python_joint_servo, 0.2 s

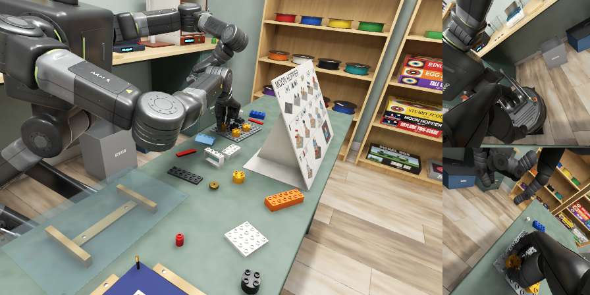R joints 78 15 -77 90 67 -59 4, 500 107 786, 0 1 -100, 37 93 1, 24, tips 15 26 124, 24 65 125, 6 65 125, -10 42 56, -22 42 51. L joints 112 35 -105 94 127 -107 -131, 417 198 882, 0 0 -100, 99 -16 0, 46, tips 15 -16 124, 24 -77 125, 6 -77 125, -10 -40 66, -22 -40 59. Torso joints 189. Base. Camera 492 -760 1173, 1 87 -49, 100 3 8
right.servo_j([1.369, 0.254, -1.351, 1.575, 1.174, -1.027, 0.076])
right.gripper.move(0.024)
right.move_thumb(0.015, 0.026, 0.124)
right.move_index(0.024, 0.065, 0.125)
right.move_middle(0.006, 0.065, 0.125)
right.move_ring(-0.010, 0.042, 0.056)
right.move_little(-0.022, 0.042, 0.051)
left.servo_j([1.957, 0.619, -1.840, 1.641, 2.222, -1.868, -2.278])
left.gripper.move(0.046)
left.move_thumb(0.015, -0.016, 0.124)
left.move_index(0.024, -0.077, 0.125)
left.move_middle(0.006, -0.077, 0.125)
left.move_ring(-0.010, -0.040, 0.066)
left.move_little(-0.022, -0.040, 0.059)
torso.move(0.189)
base.move(0.000, 0.000, 0.000)

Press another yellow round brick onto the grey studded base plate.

right.servo_j([1.353, 0.250, -1.361, 1.560, 1.165, -1.016, 0.067])
right.gripper.move(0.009)
right.move_thumb(0.017, 0.049, 0.116)
right.move_index(0.022, 0.053, 0.121)
right.move_middle(0.006, 0.055, 0.120)
right.move_ring(-0.011, 0.042, 0.056)
right.move_little(-0.021, 0.042, 0.051)
left.servo_j([1.957, 0.618, -1.839, 1.637, 2.222, -1.870, -2.282])
left.move_middle(0.006, -0.078, 0.125)
left.move_little(-0.021, -0.040, 0.059)
